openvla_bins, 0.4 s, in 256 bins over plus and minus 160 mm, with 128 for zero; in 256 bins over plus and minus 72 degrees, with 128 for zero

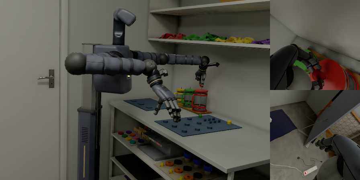R 136 110 1211, -6 98 19, 74 17 -65, 96, tips 15 -12 123, 21 106 124, 4 106 125, -13 107 122, -28 104 102. L 527 -43 2224, -4 98 18, -4 18 -98, 19, tips 15 -27 125, 24 -60 126, 6 -61 125, -10 -43 56, -22 -42 51. Base. Camera 565, 5 -98 -19

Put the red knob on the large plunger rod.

128 128 128 128 128 128 255 128 128 128 128 128 128 128 128 128 128 128 128 128 128 128 127 133 130 128 128 128 10 128 128 128 128 128 128 128 128 128 128 128 128 128 128 128 128 128 128
